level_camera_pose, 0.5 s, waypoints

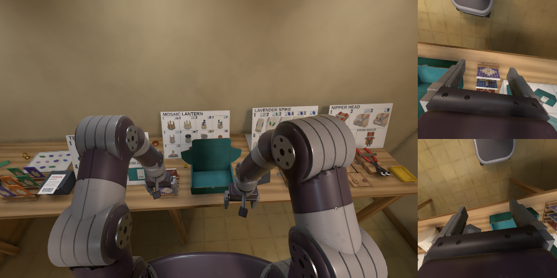R 119 655 304, 0 100 0, -100 0 0, 94. L -200 691 380, 0 100 0, -100 0 0, 94. Base. Camera 867, 0 70 72, 100 0 0
R530664326500600500400500500094 L450673345500600500400500500094 B500500500

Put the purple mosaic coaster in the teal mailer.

B515462536
